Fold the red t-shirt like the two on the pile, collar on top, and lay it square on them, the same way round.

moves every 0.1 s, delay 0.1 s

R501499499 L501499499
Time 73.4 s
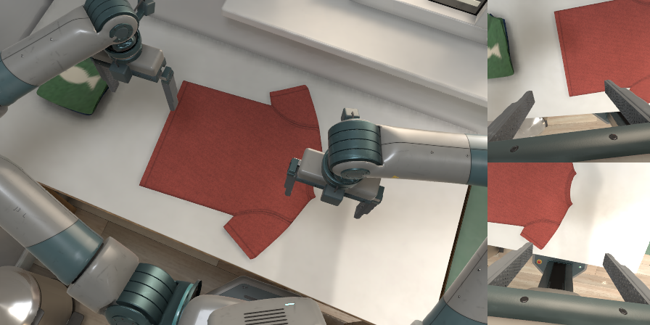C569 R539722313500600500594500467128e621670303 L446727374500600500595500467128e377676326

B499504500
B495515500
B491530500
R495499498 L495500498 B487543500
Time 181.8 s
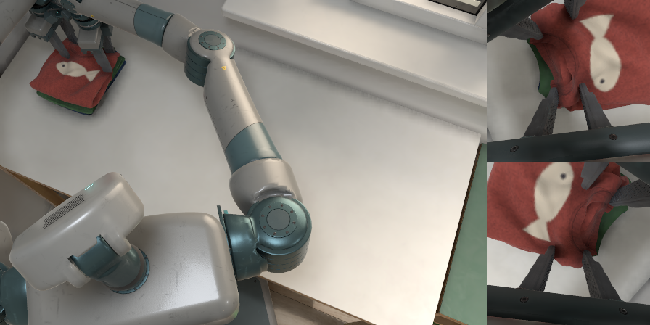C569 R406781432500600500502500600050e482717391 L378780441501600501464501407039e350709360

L501500499500500501503
hold
hold
L500500499500500500497
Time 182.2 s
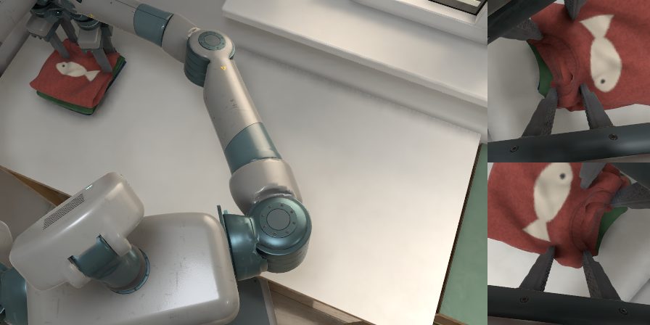C569 R406781432500600500502500600050e481717391 L378780441500600500464500407042e350710360

R501501499
hold
L501500499
hold
L501501499
L501501499500500500503
hold
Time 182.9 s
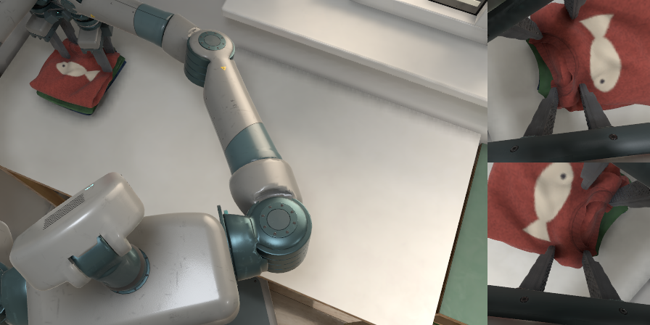C569 R406781432500600500502500600050e481717391 L378781441500600500464500407039e350710360

L501500499
L501500499500500500497
hold
hold
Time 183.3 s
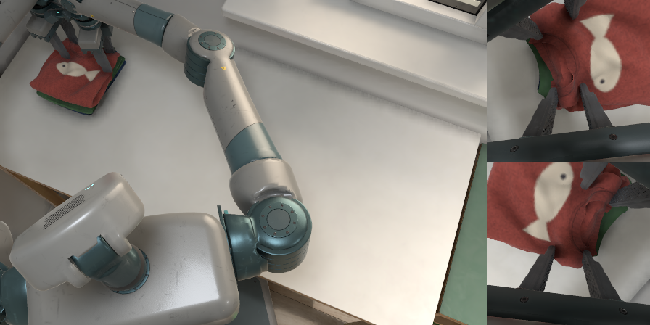C569 R406781432500600500502500600050e481717391 L378781441500600500464500407039e350710360

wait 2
L500500499497500501500
L501501499495500502500
L501501500495500502500
L502501501497500502505
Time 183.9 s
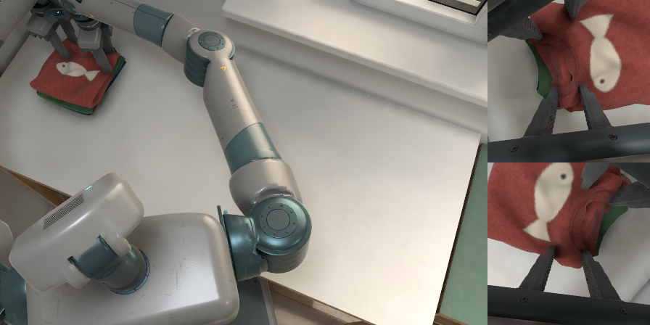C569 R406781432500600500502500600050e481717391 L378781441500600498464498407039e352710361

hold
L502500501500500501507
L501500502
L502500503500500500505
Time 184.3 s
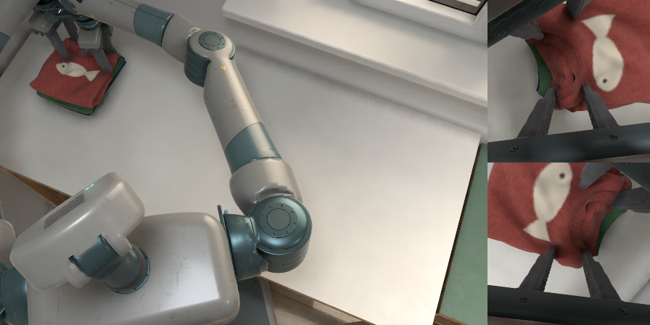C569 R406781432500600500502500600050e481717391 L378781441498600495464494407049e356709363

L502500503
L502500502500500500504
hold
L501500501
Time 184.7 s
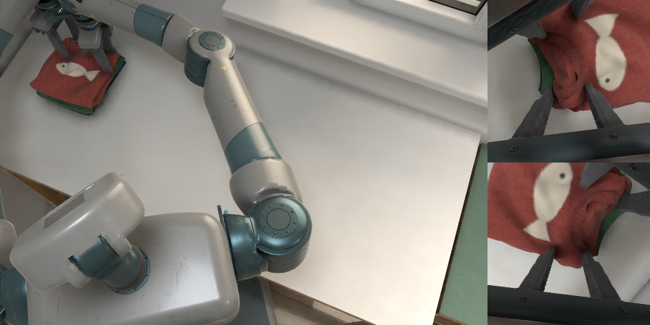C569 R406781432500600500502500600050e481717391 L379781442498600494464494407058e358709364

hold
hold
hold
hold
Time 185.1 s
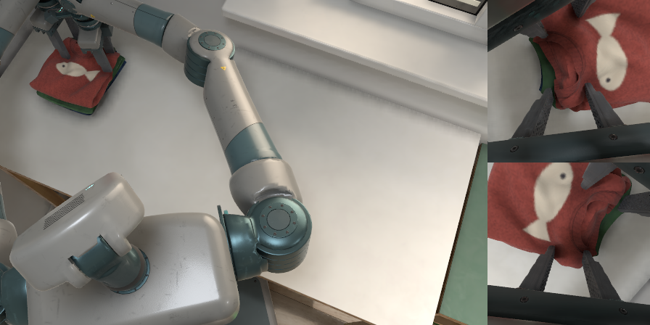C569 R406781432500600500502500600050e481717391 L379781443498600494464494407058e359709364

R501494499 L501493499
R501487499 L501487499501500500500
R501479499 L500479499
R501474498500500500515 L500474498502500499515
R501470497 L499470497
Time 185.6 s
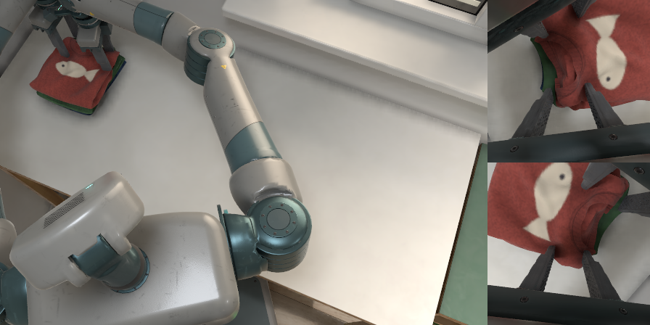C569 R406779432500600500502500600050e482716391 L379780443498600494464494407058e358708364

R501470497500500500529 L498468496502500499524
R500469496 L497469495502501499500
R500471496500501500525 L497470496502500499525
R500472495 L496472495502500500500
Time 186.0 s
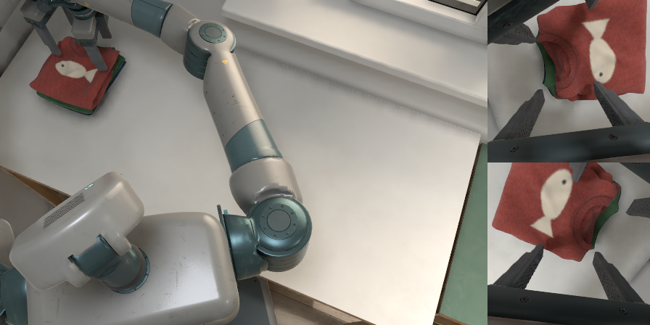C569 R406769431500600500502500600090e482711392 L378770443499600497464497407090e354704362

R500474495500500500513 L495474494502500500513
R499477494 L495477494e493488497
R499481494 L494479494e493488497
R499484494 L494483495501500499500
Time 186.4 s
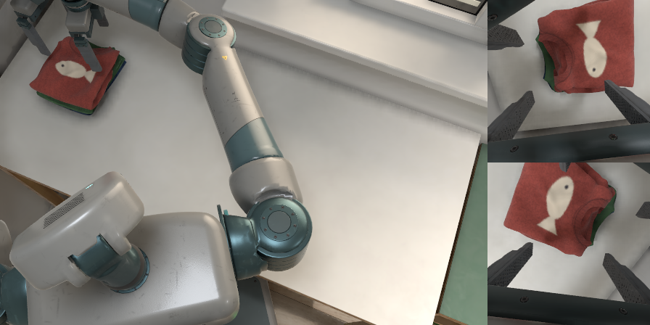C569 R406761430500600500502500600128e482707393 L376761441499600499464499407128e350700361

R500487495 L496486495
R500491496 L497491496
L499494497
hold
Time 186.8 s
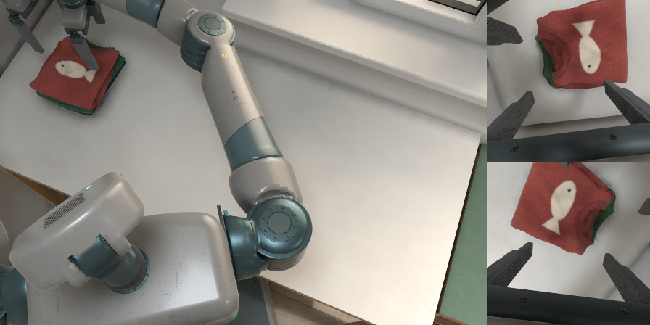C569 R405757429500600500502500600128e481704393 L375757440500600500464500407128e347697359

hold
hold
R504498496500499500500 L504500497500500500480
R506496493500497500500 L507502496500500501460
R509495490500495500500 L511505495499500501500
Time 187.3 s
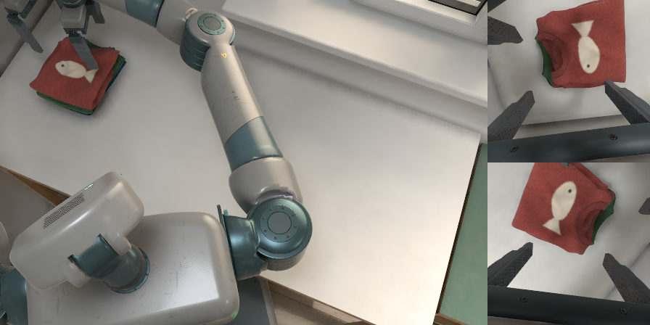C569 R405757429500600500502500600128e481704393 L374757440500600500464500407128e347697359

R511494488500494500500 L513507494499500501460
R513493486500493500500 L514509494498500501460
R514493485500492500500 L514510493498500501460
R514492484500491500500e518498504 L514512493
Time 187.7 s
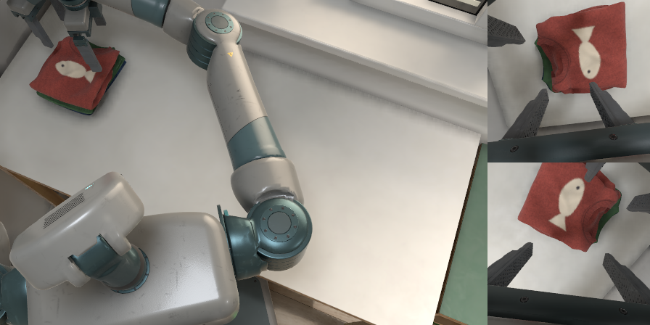C569 R408755425500600500496500600128e486705394 L378759439499600499464499407074e348698359

R515492482500491500500e519493505 L513514493498500501488
R515491482499491500500e519488505 L512517493
R515491481499491500500e520486504 L511519494498500501500
R516490482499491500500e521485504 L510520495
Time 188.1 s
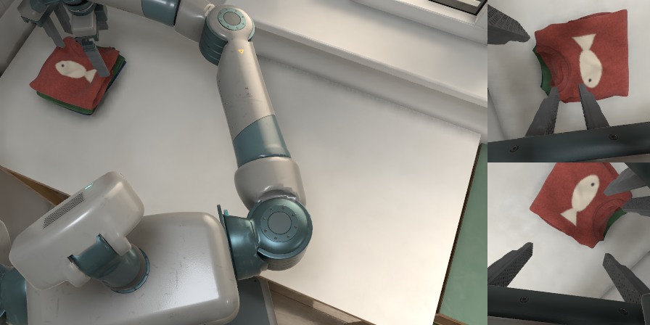C569 R412753420500600501486499599128e492703396 L382763437498600497464497407036e349701360

R515490482499490500500e519485504 L509521496498500500500
R516492482500491500500e518486504 L508523496498500500500
R514491483500491500500 L506523497498500501500
R514492484499492500500e515485502 L505521497e510508505
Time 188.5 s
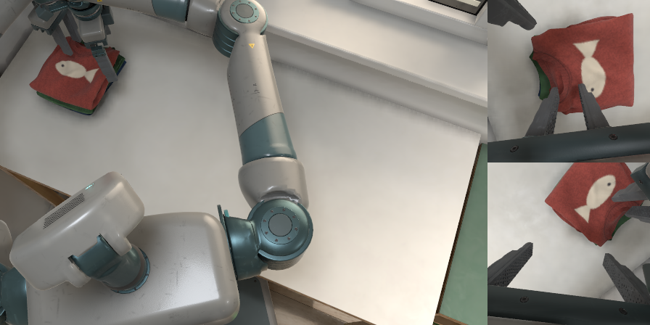C569 R417750415500600501476499597128e499698397 L384770435498600495464494407036e351704361

R513493485499492500500 L504522497499500501500e509513503
R511494487499493500500 L502520498
R509494488500494500500 L502517499499500500500
L501511499
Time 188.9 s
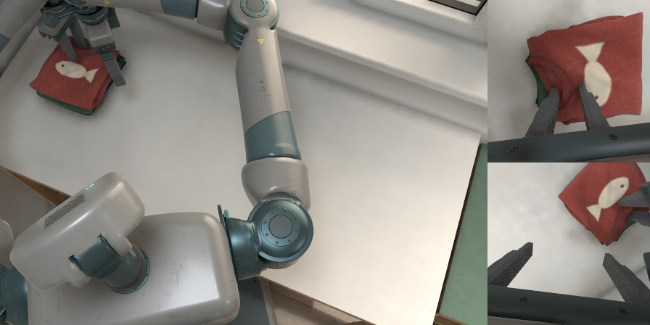C569 R421748411500600500468500595128e504694398 L386777435497600493464492407036e353708362

hold
hold
hold
hold
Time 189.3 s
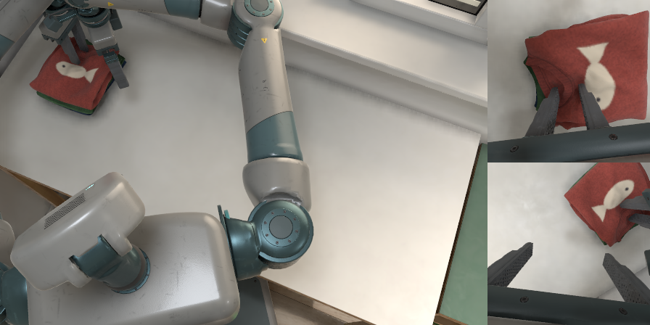C569 R422747409500600500465500594128e505693398 L386780435497600492464492407036e354709362

hold
hold
hold
hold
hold
L500501498
hold
L500502498
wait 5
L500502499
hold
hold
hold
hold
L500502498
hold
hold
hold
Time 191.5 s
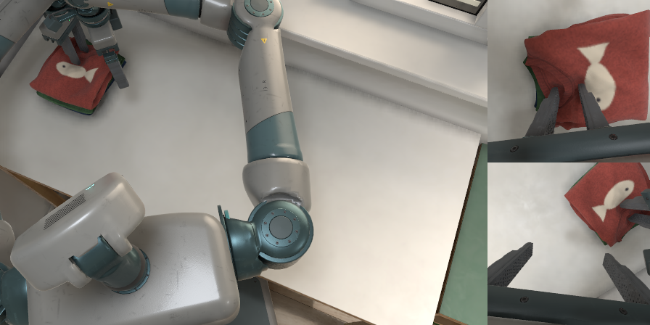C569 R422747409500600500465500594128e505693398 L386781435497600493464492407036e354710362

L500501499
L501501500500500500505
L501501501
L502501501500500500505
L502500501
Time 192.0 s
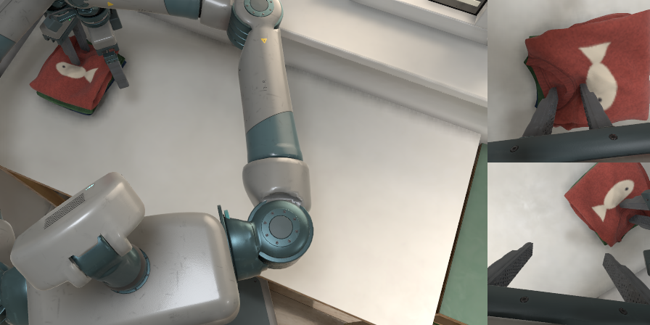C569 R422748409500600500465500594128e505693398 L386781436497600493464492407046e354710362

L502500502500500500506
hold
L502500502500500500505
L502500502
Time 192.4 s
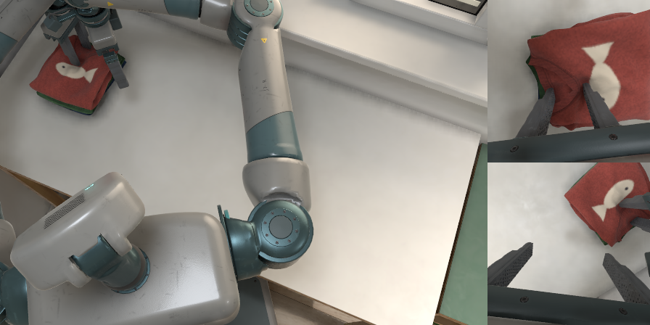C569 R422747409500600500465500594128e505693398 L386781437497600492464492407056e356710363

hold
L501499501
hold
hold
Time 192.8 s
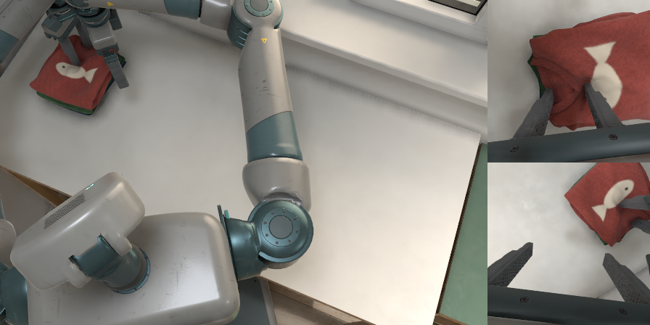C569 R422747409500600500465500594128e505693398 L387781437497600492464491407057e357710363

hold
L501496499
L502491499
L503484498
L503478498500500500508
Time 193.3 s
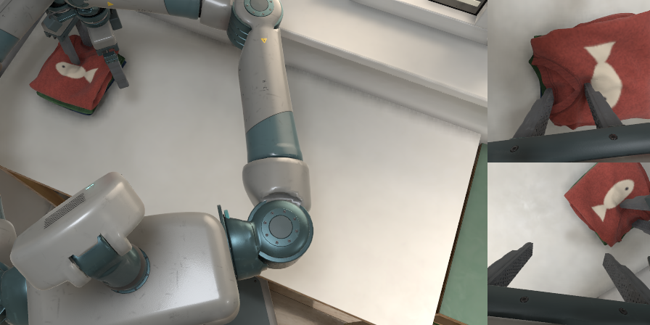C569 R422747409500600500465500594128e505693398 L387780437497600492464492407057e357709363

L502471497501499500500
L498464497503499499525
L490458496504500499500
L482455496504500498525
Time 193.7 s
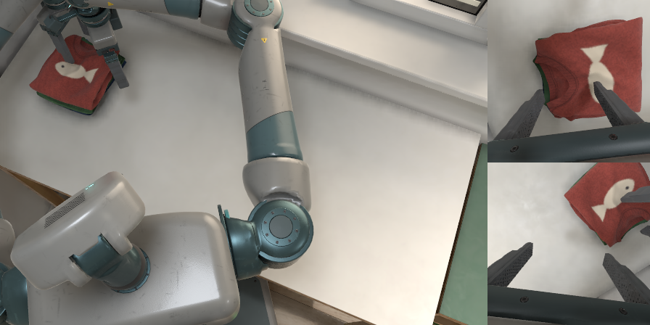C569 R422748409500600500465500594128e505693398 L387771437497600494464493407090e355705363

L472453494504500498500e474476488
L467454492504500498513
L466458491
L469463491502500499500
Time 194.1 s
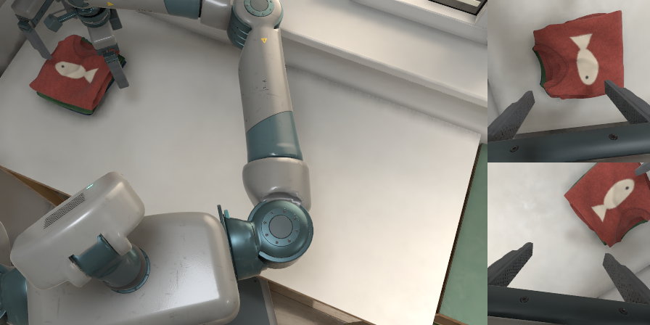C569 R422747409500600500465500594128e505693398 L378757436499600499464499407128e347698359

L477471492
L485480494
L492488496
hold
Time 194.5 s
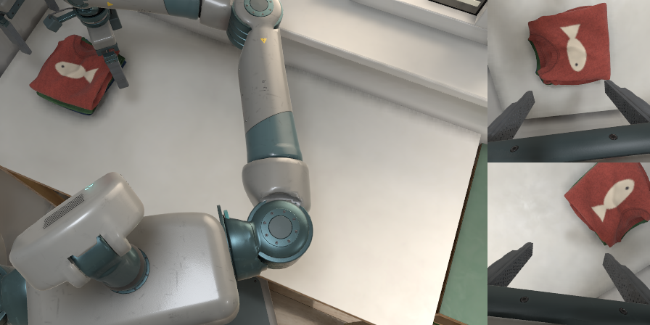C569 R422747409500600500465500594128e505693398 L371748434500600500464500407128e340694355

hold
hold
hold
hold
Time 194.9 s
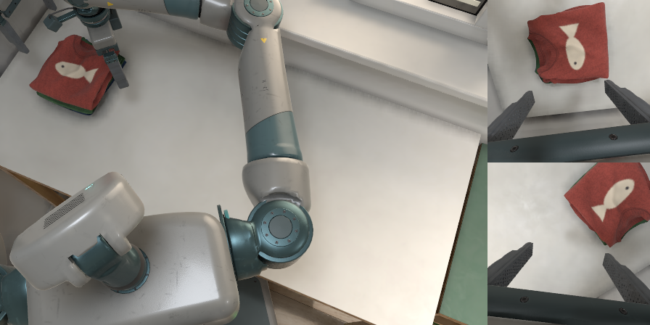C569 R422748409500600500465500594128e505693398 L370748433500600500464500407128e340693355

hold
hold
hold
hold
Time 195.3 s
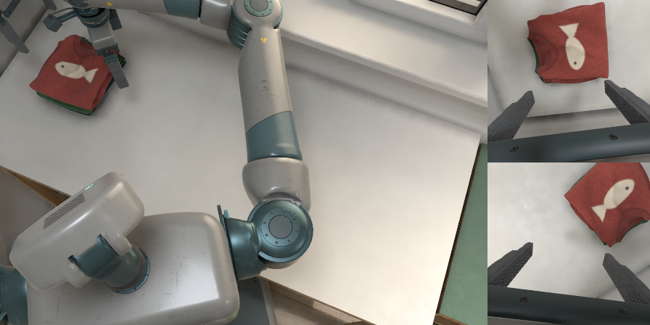C569 R422747409500600500465500594128e505693398 L370748433500600500464500407128e340693355

hold
hold
hold
hold
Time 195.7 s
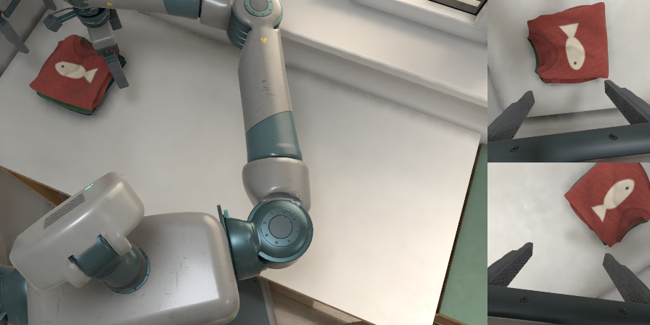C569 R422747409500600500465500594128e505693398 L370748433500600500464500407128e340693355

done
